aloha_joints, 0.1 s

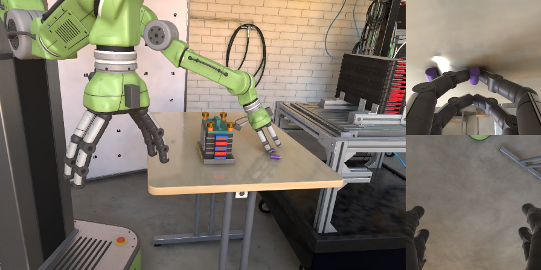R joints 34 -17 65 62 125 141 39, 410 -423 885, 0 0 -100, 61 79 0, 126, tips 18 -74 147, 18 74 147, -18 74 147, -18 -74 147. L joints -5 25 21 26 3 -45 -63, 705 171 724, 54 5 -84, -10 100 0, 9, tips 18 14 146, 18 -11 146, -18 -6 144, -18 6 144. Torso joints 730. Base. Camera 606 -847 1099, -14 93 -33, 98 17 5
[-0.080, 0.428, 0.360, 0.451, 0.056, -0.793, -1.096, 0.07, 0.018, 0.014, 0.146, 0.018, -0.011, 0.146, -0.018, -0.006, 0.144, -0.018, 0.006, 0.144, 0.601, -0.302, 1.130, 1.086, 2.184, 2.466, 0.673, 1.00, 0.018, -0.074, 0.147, 0.018, 0.074, 0.147, -0.018, 0.074, 0.147, -0.018, -0.074, 0.147, 0.730, 0.000, 0.000, 0.000]

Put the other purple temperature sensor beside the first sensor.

[-0.080, 0.439, 0.347, 0.444, 0.051, -0.782, -1.097, 0.09, 0.018, 0.014, 0.146, 0.018, -0.013, 0.146, -0.018, -0.007, 0.143, -0.018, 0.006, 0.143, 0.600, -0.299, 1.129, 1.085, 2.183, 2.465, 0.674, 1.00, 0.018, -0.074, 0.147, 0.018, 0.074, 0.147, -0.018, 0.074, 0.147, -0.018, -0.074, 0.147, 0.730, 0.000, 0.000, 0.000]
